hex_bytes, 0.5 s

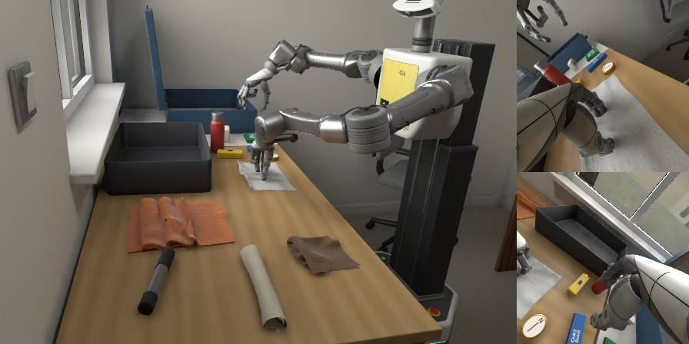R 3 356 1624, 1 100 0, -97 1 -23, 59, tips 12 13 134, 26 88 135, 7 89 136, -11 44 71. L 41 535 1371, -1 100 2, 21 2 -98, 52, tips 13 -18 133, 25 -87 135, 7 -87 134, -11 -44 69. Base. Camera 551, 2 36 93, 100 -5 0

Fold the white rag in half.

8008008008008008006E28008008008008008008008008008008008008037DA7F7800800800AE580484781080F8237FC7FF82D8088007FA810800800800
